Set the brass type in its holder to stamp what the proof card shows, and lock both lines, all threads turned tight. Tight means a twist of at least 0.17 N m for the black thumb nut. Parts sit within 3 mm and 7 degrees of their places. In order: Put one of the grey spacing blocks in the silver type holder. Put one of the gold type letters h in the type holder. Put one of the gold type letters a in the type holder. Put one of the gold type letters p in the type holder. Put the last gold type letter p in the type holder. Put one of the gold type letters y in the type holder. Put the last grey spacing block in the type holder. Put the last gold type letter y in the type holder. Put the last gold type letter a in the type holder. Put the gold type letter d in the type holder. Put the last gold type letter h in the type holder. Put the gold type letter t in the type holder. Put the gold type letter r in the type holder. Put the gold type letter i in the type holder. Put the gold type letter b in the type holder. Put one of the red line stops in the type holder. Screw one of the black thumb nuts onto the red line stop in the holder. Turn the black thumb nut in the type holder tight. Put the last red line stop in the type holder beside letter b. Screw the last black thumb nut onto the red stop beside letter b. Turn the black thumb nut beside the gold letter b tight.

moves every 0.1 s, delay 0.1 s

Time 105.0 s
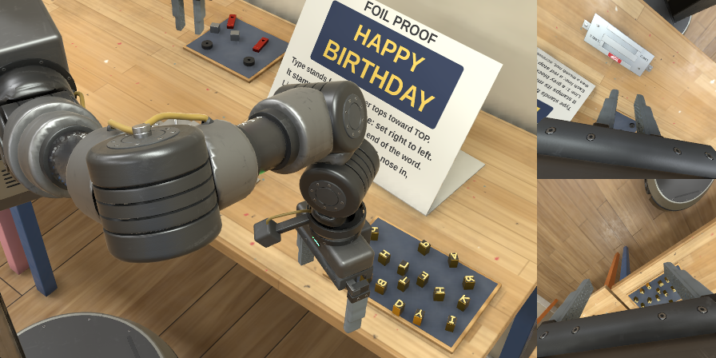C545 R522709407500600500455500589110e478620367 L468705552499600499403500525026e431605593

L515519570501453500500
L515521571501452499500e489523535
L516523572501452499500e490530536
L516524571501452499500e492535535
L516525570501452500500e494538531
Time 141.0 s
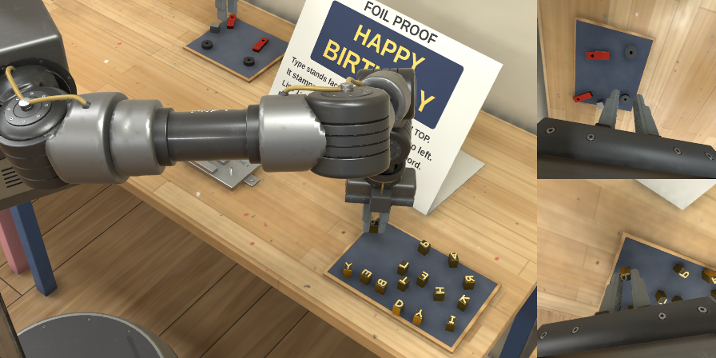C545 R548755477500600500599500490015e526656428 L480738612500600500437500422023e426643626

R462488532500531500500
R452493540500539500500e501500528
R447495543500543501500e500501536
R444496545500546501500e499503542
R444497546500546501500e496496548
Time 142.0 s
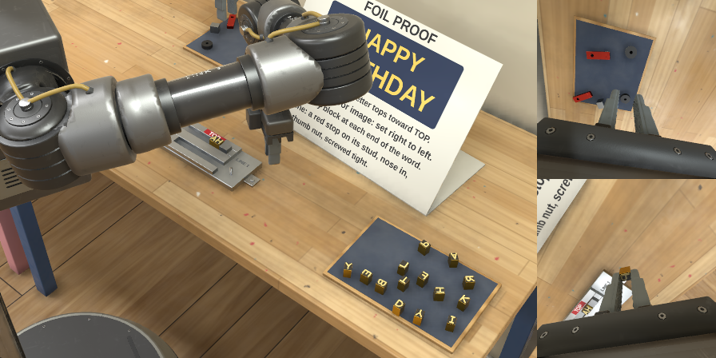C545 R502749514500600500516500401015e522654463 L480738612500600500437500422023e426643626

R446506544501545500500e473505557
R451507539500540501500e471503552
R460507532500533501500
R472505523500524500500
R483503514501516500500
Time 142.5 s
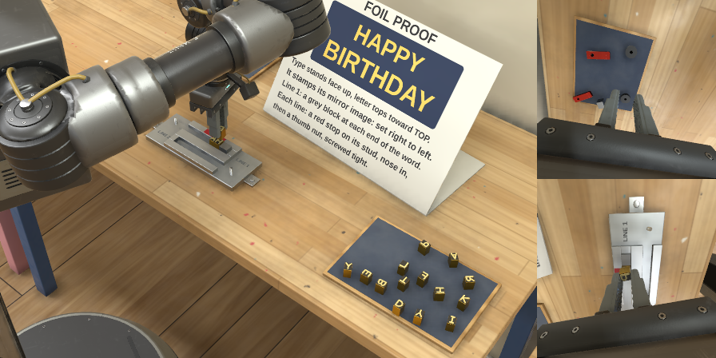C545 R477752534500600500449500414015e508656490 L480738612500600500437500422023e426643626

R492501506501508500500
hold
hold
R500500500
hold
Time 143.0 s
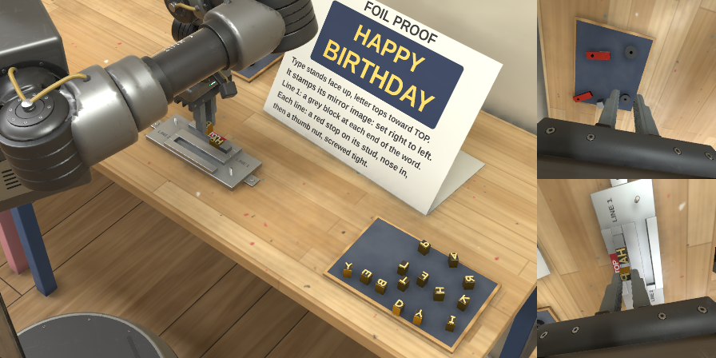C545 R472752538500600500437500422015e506658494 L480738612500600500437500422023e426643626

R500502500
R500504500
R499508501
R499512501
R500514500
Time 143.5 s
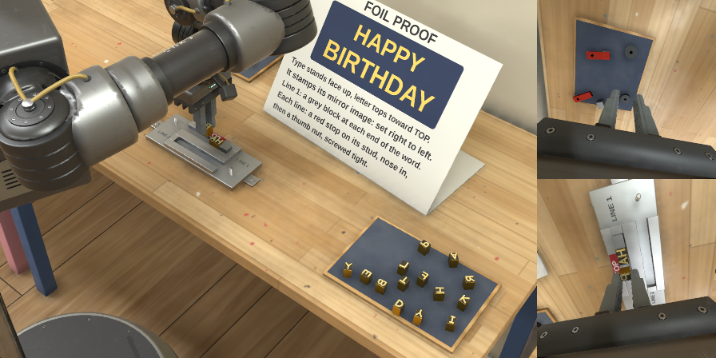C545 R472755538500600500437500422015e505659495 L480738612500600500437500422023e426643626

R500513499
R500510499
R501506499
hold
R502501499
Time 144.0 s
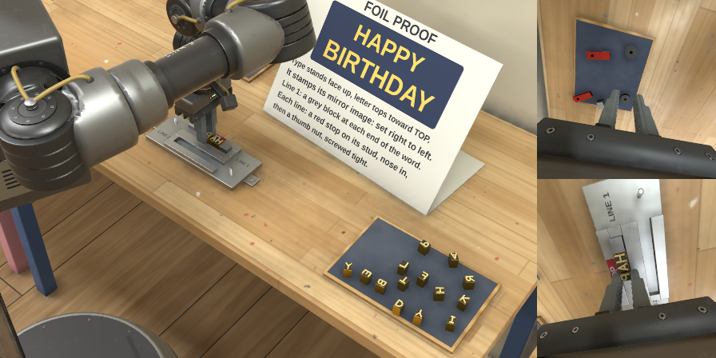C545 R472760538500600500437500422015e505664495 L480738612500600500437500422023e426643626

hold
R501500499
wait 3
R500500500500500500510
R500500500500500500508
hold
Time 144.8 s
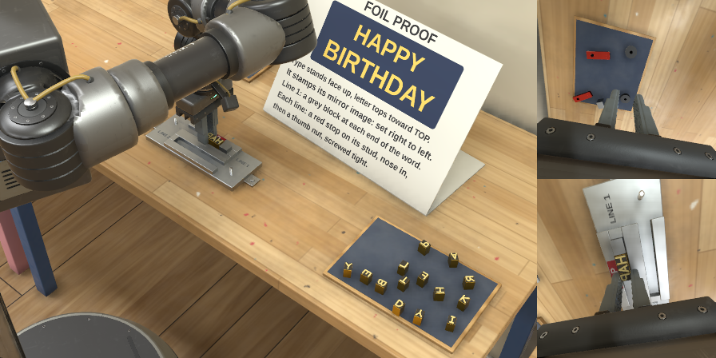C545 R473760538500600500437500422015e506664495 L480738612500600500437500422023e426643626

hold
hold
hold
R500500499
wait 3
R500490500
R501480499
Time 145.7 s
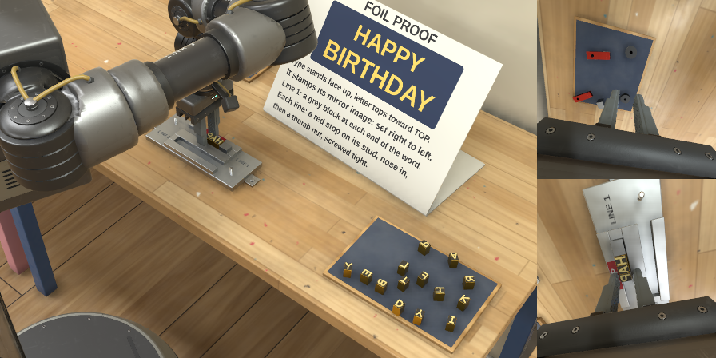C545 R473760538500600500437500422023e506664495 L480738612500600500437500422023e426643626

R506474496500503500500
R514476489500508500500
R530483479500516500500e518483471
R544490470500522500500e525490459
R555494462500528500500e528495449
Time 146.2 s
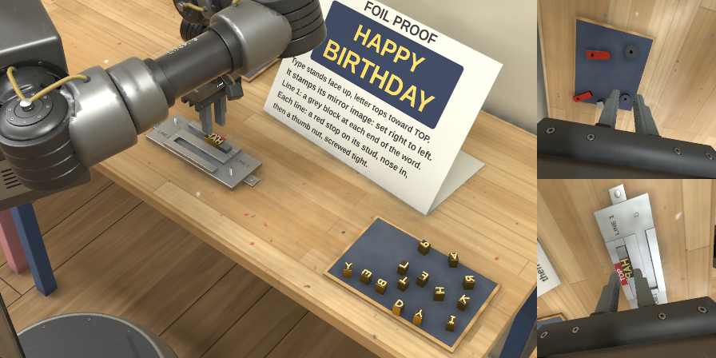C545 R478750534500600500429500429023e510656488 L480738612500600500437500422023e426643626

R560496457500531500500
R562497456500532500500
R562497456500532500500e517491444
R562499457500532500500e512489448
R562500457500532500500e509494451
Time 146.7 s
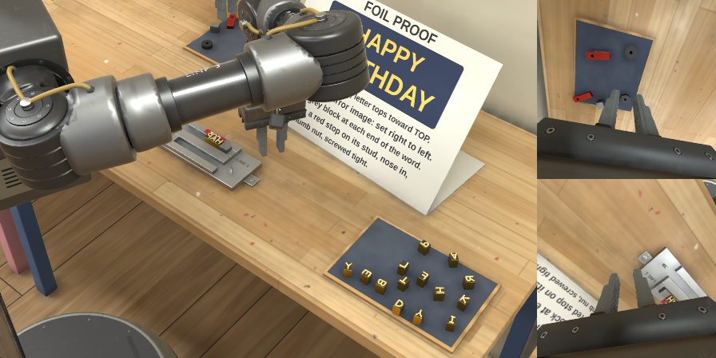C545 R507748514500600500404500473023e522654461 L480738612500600500437500422023e426643626

R561502457500531500500e507503455
R562504456500531500500e505506459
R563506456500532500500e503507466
R562507457500532500500
R562508457500532499500
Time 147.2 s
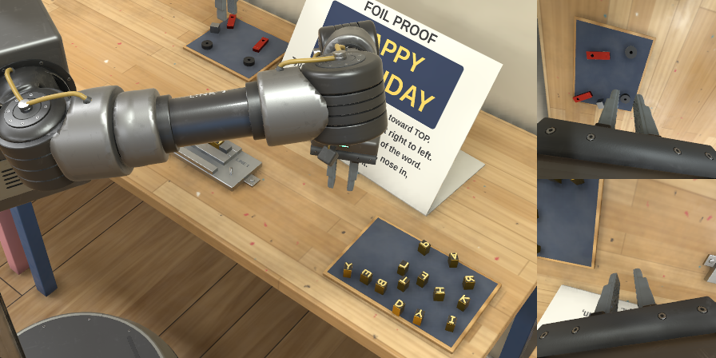C545 R538749493499600500404499527023e526654439 L480738612500600500437500422023e426643626

R560509458499531499500
R553509463499528499500
R544509470500523499500
R531507479500516499500
R520504487500510500500
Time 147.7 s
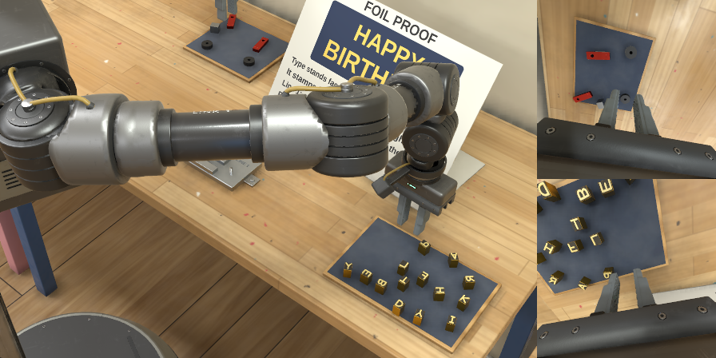C545 R565754474500600500428500570023e526661433 L480738612500600500437500422023e426643626

R509501495500505499500
R503500499
hold
hold
R500505501500499500500
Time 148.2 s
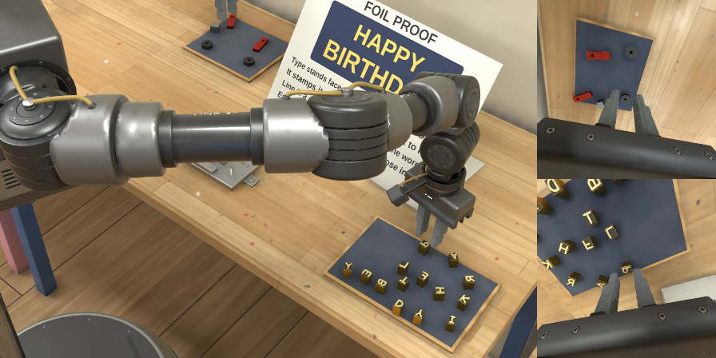C545 R571755470500600500436500577023e527663433 L480738612500600500437500422023e426643626

R501509501
R500513501
R500513501
R500511500
R500506500
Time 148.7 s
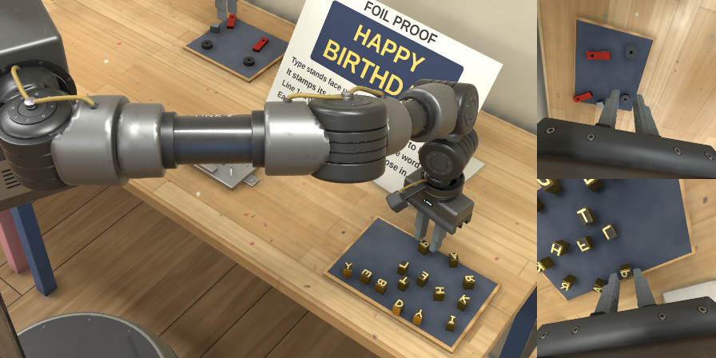C545 R571759471500600500435500576023e527666435 L480738612500600500437500422023e426643626

hold
hold
R500500500500500500477
hold
hold
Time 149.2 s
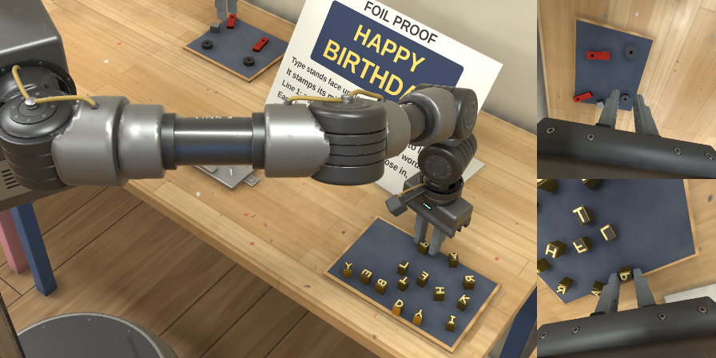C545 R571761471500600500435500576022e527667435 L480738612500600500437500422023e426643626

hold
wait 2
R499490500
R498480501
R494473504500497500500
R486475509500493501500
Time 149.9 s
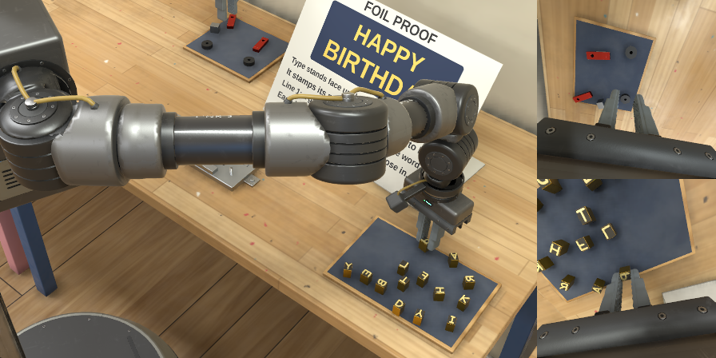C545 R571757471501600500435500576015e527665434 L480738612500600500437500422023e426643626

R473481519500486500500
R460488528500480500500
R450493534499475500500e499488504
R446494537500473501500e499487512
R443495539500472501500e499489518
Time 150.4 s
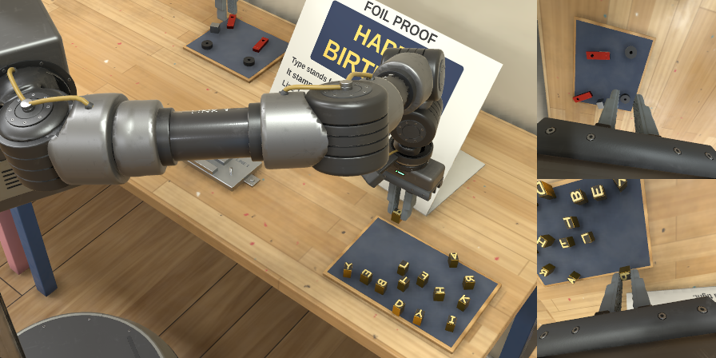C545 R556749481501600500418501557015e526658432 L480738612500600500437500422023e426643626

R443496540500472501500
R443496540500472501500
R443498539500472501500
R442499541500472501500
R442501540500472500500e493496544
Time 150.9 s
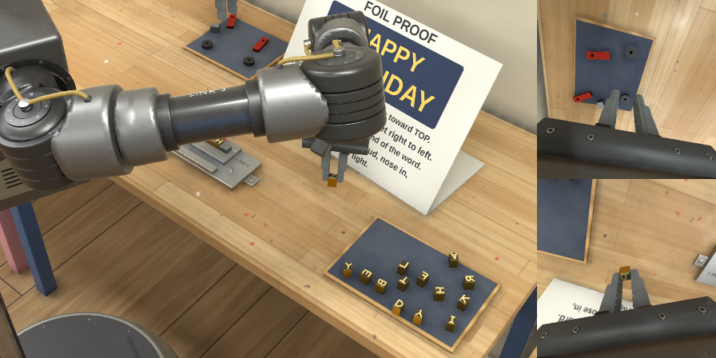C545 R528747500500600500401500512015e525654444 L480738612500600500437500422023e426643626

R443502540500472500500
R443503539500472500500
R443504539500472501500
R444505539500472501500
R443506540500472500500e474504557
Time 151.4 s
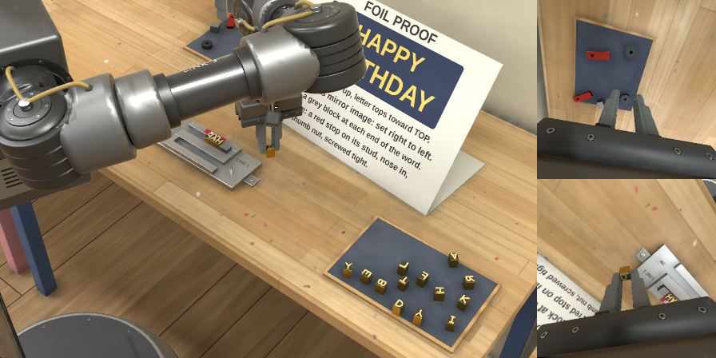C545 R500748519500600500407500464015e520654468 L480738612500600500437500422023e426643626

R444508539500472500500e470504556
R450508534500475500500e471502547
R458507528500480500500
R471504520501486500500
R482503512501491501500
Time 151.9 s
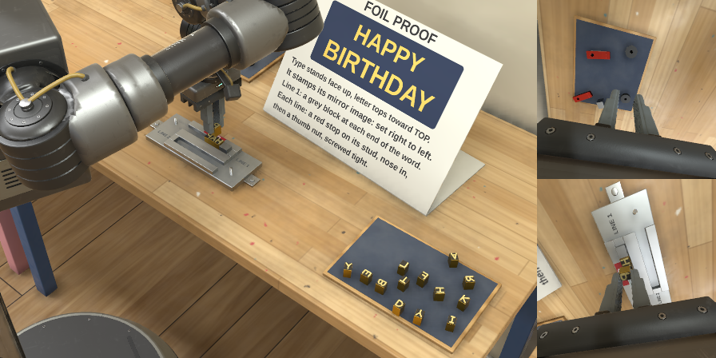C545 R474752537501600499431500428015e506656493 L480738612500600500437500422023e426643626

R493502505
R497501501500498500500
hold
R500499500
hold
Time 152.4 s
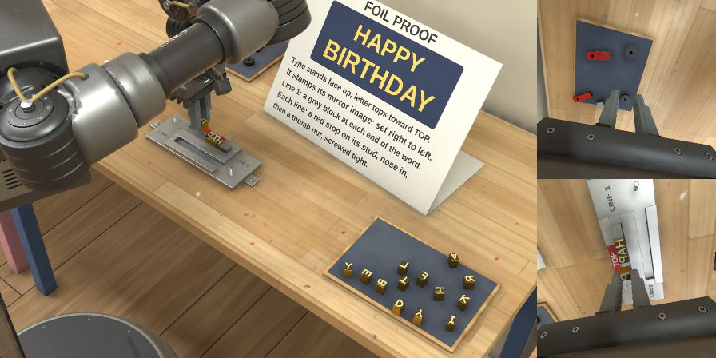C545 R469753540500600500437500422015e503657497 L480738612500600500437500422023e426643626

hold
R500503500
R500506500
R499510500
R500512500
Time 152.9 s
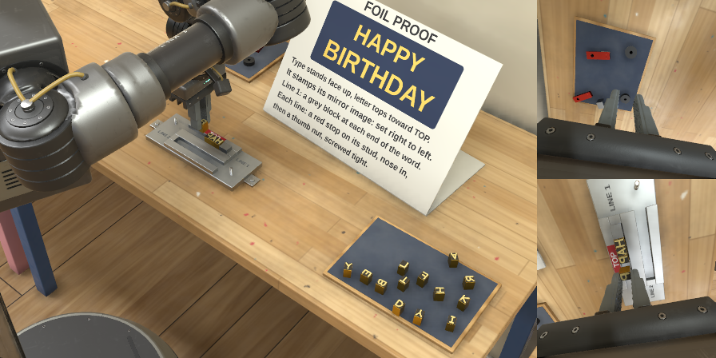C545 R469754541500600500437500422015e503657498 L480738612500600500437500422023e426643626

R500513500
R500512500
R500508499
R501505499
R502502499
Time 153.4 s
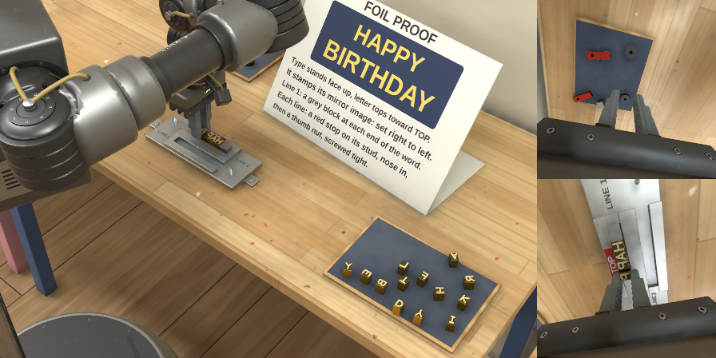C545 R469759540500600500437500422015e503662498 L480738612500600500437500422023e426643626

R502501499
hold
hold
R501500500
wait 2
R501500500500500500510
R501500500500500500508
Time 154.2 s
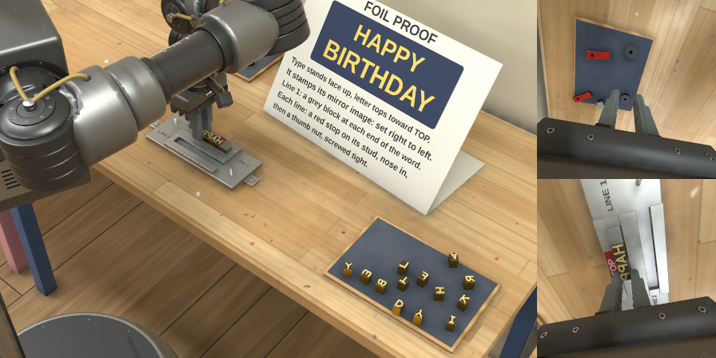C545 R470760540500600500437500422015e503662498 L480738612500600500437500422023e426643626

hold
hold
hold
hold
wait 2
R500491500
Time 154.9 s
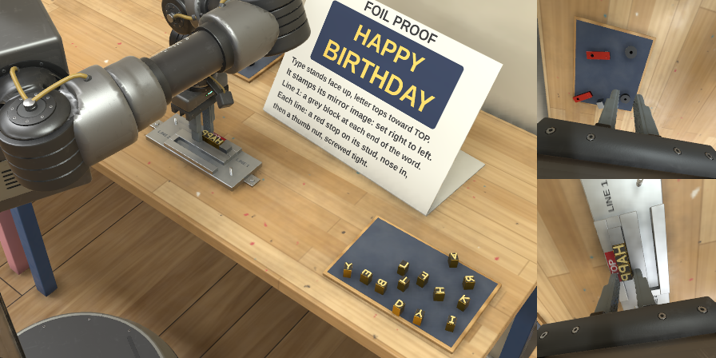C545 R470760540500600500437500422023e503662498 L480738612500600500437500422023e426643626

R500481499
R504474494
R511475486
R523482473500499500500e519483472
R534489462500498500500e526484459
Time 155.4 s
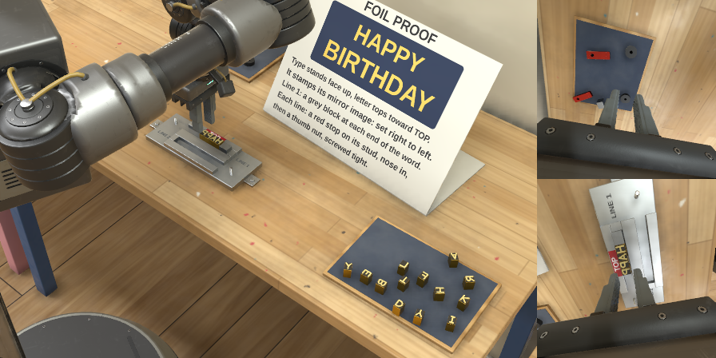C545 R472752538500600500437500422023e505656494 L480738612500600500437500422023e426643626

R542494452500497500500
R545495447500497500500
R547494445500497500500
R547496445499497500500
R547498446499497500500e517494435
